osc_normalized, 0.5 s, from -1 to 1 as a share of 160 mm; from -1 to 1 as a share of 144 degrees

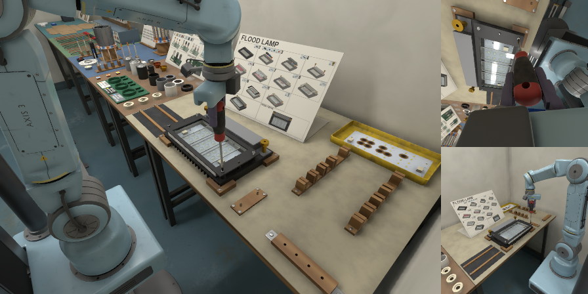R 399 -90 220, -1 0 -100, -89 -45 1, 31. Base. Camera 99 -479 499, 48 63 -61, 78 -63 -3

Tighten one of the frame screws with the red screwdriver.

[0.043, -0.088, -0.001, 0.000, -0.001, -0.378, 0.30, 0.000, 0.000, 0.000]
